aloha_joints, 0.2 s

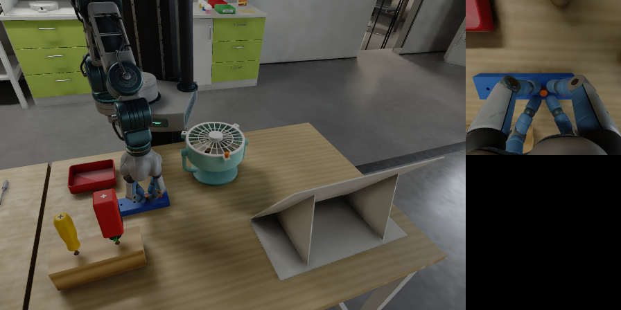R joints 10 -44 20 123 0 37 -36, 495 153 46, 0 0 -100, 35 94 0, 19, tips 0 -19 157, 21 0 157, 0 19 157, -18 0 157. Torso joints 570. Base. Camera 1037 393 654, -78 -1 -62, -7 99 8
[0.175, -0.769, 0.351, 2.144, 0.004, 0.644, -0.627, 0.12, 0.000, -0.019, 0.157, 0.021, 0.000, 0.157, 0.000, 0.019, 0.157, -0.018, 0.000, 0.157, 0.570, 0.000, 0.000, 0.000]

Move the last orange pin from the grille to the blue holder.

[0.156, -0.760, 0.256, 2.115, -0.013, 0.770, -0.588, 0.12, 0.000, -0.020, 0.157, 0.020, 0.000, 0.157, 0.000, 0.019, 0.157, -0.019, 0.000, 0.157, 0.570, 0.000, 0.000, 0.000]
